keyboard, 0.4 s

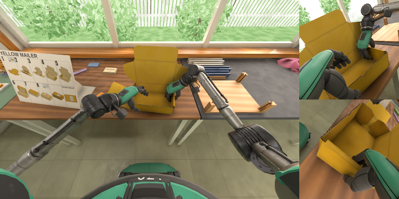R 144 494 384, 15 99 -2, -99 15 7, 4, tips 17 40 122, 22 59 125, 5 58 124, -12 57 121, -27 58 109. L -39 394 294, 43 88 19, -44 38 -81, 73, tips 15 -3 124, 21 -91 125, 4 -91 125, -13 -91 121, -28 -93 108. Base. Head 0 45. Camera 1300, 0 79 62, 100 0 0

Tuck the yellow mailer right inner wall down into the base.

R> x4 L> d108 f7 s10 i6 e8 j11
